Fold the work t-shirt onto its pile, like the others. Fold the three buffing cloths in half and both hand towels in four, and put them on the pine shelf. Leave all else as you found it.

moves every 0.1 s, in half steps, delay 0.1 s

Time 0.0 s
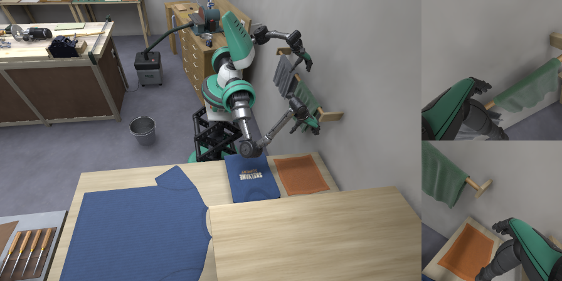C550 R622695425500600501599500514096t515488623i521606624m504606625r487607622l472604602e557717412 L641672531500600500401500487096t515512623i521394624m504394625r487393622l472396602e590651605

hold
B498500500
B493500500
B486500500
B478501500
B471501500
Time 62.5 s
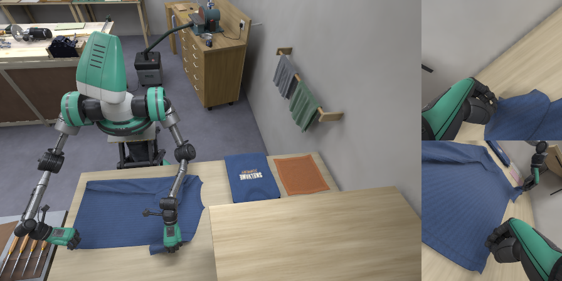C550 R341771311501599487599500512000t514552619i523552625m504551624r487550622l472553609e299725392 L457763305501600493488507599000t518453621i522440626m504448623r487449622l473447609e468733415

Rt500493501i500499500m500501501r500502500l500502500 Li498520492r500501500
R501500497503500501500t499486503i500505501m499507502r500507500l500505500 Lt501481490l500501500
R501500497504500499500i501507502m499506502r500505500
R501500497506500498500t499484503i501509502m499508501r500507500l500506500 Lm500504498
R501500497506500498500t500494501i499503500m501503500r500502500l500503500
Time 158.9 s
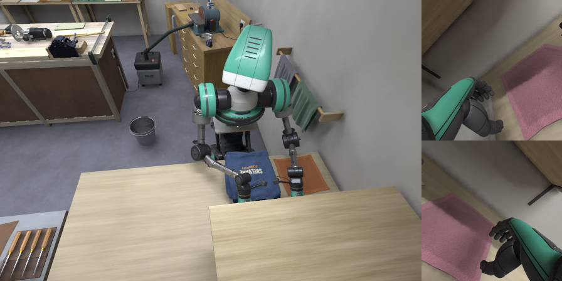C550 R551757331502598480514480403055t515511624i521582625m504582625r487582621l472585609e490741423 L606757339503598481486520597055t515488624i521418626m504418625r487418621l472416610e628742448

R494508473504500499500e494480476 L493508471504500499500
R490516459506500501500e491470465 L491514458506500501500
R485522452508500502500e494464461 L489520450508500502500
R485524452510500501500e496462462 L489526450510500501500
R486530457509502499500e499462465 L488530453508502502500
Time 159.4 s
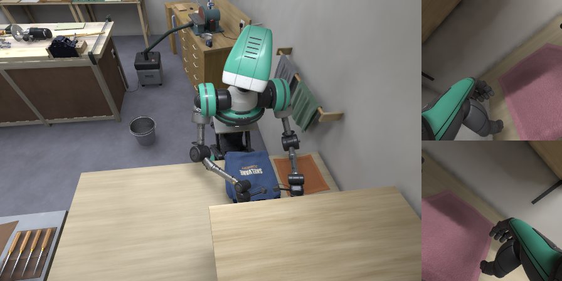C550 R549760323501599485514485402055t515511624i521582625m504582625r487582621l472585609e489735416 L605760330502599485486515598055t515488624i521418626m504418625r487418621l472416610e624738440

R485534459510502501500e505466471 L486536457508502502500e484468458
R486538464510500501500e516474477 L486540464510500501500e486466461
R489544472508500502500e522482486 L490546471510500501500e479472468
R489540479507500500500 L490544478507500503500
R492532488504500499500 L491536487504500502500
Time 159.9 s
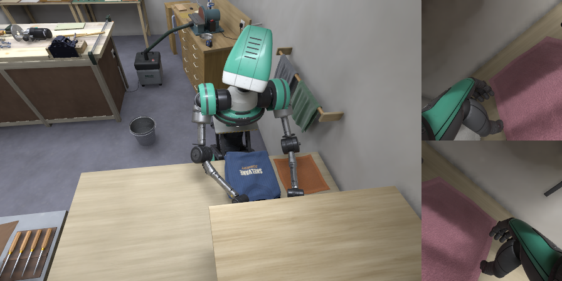C550 R545771312500600495513495401055t515511624i521582625m504582625r487582621l472585609e492727409 L601771320501600495487505599055t515488624i521418626m504418625r487418621l472416610e618729429

R494520494503500501500 L495524496503500501500
R497510499
L500502500
R501500502
hold
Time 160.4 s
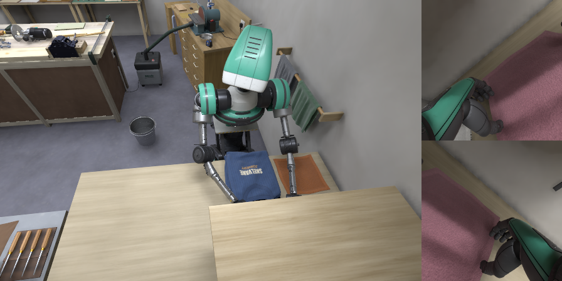C550 R544776310500600498513498401055t515511624i521582625m504582625r487582621l472585609e494725408 L600776318500600498487502599055t515488624i521418626m504418625r487418621l472416610e615727426

hold
hold
R500502500
R500504500 L500504500
R500506500 L500506500
R498506501 L500506500
